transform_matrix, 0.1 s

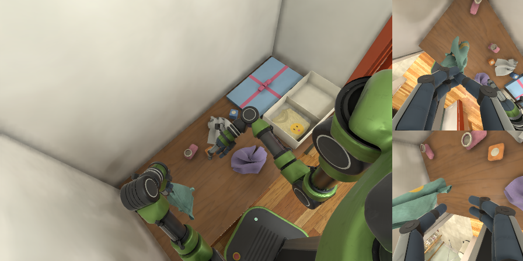R 436 -187 251, 22 53 -82, -32 -75 -57, 40, tips 0 -29 145, 12 28 147, -12 29 146. L 477 42 440, 0 0 -100, 43 -90 0, 0, tips 0 2 145, 12 -5 146, -12 -1 146. Base. Camera 185 80 1257, 35 -29 -89, -83 -54 -15
right matrix: 0.920 -0.324 0.221 0.436 -0.392 -0.752 0.529 -0.187 -0.005 -0.574 -0.819 0.251; gripper: 0.040; thumb: 0.000 -0.029 0.145; index: 0.012 0.028 0.147; middle: -0.012 0.029 0.146
left matrix: 0.904 0.427 -0.004 0.477 0.427 -0.904 -0.002 0.042 -0.004 0.000 -1.000 0.440; gripper: 0.000; thumb: 0.000 0.002 0.145; index: 0.012 -0.005 0.146; middle: -0.012 -0.001 0.146
base: 0.000 0.000 0.000

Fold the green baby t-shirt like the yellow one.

right matrix: 0.920 -0.324 0.221 0.436 -0.392 -0.752 0.529 -0.186 -0.006 -0.574 -0.819 0.251; gripper: 0.041; index: 0.012 0.028 0.146
left matrix: 0.904 0.427 -0.004 0.477 0.427 -0.904 -0.002 0.042 -0.004 0.000 -1.000 0.441; thumb: 0.000 -0.020 0.131; index: 0.012 0.012 0.137; middle: -0.012 0.014 0.137
